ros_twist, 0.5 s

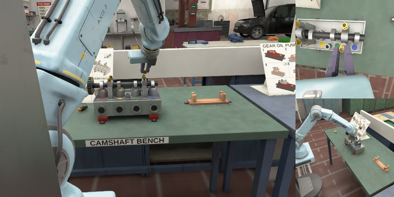R 658 -203 208, 52 14 -84, 25 -97 0, 12. Base. Camera -208 -170 395, 94 -4 -34, -5 -100 -2

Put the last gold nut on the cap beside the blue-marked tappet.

twist: {linear: {x: 0.001, y: 0.003, z: -0.007}, angular: {x: 0.01, y: 0.00, z: 0.01}}
gripper: {position: 0.008}
cmd_vel: {linear: {x: 0.000, y: 0.000}, angular: {z: 0.000}}
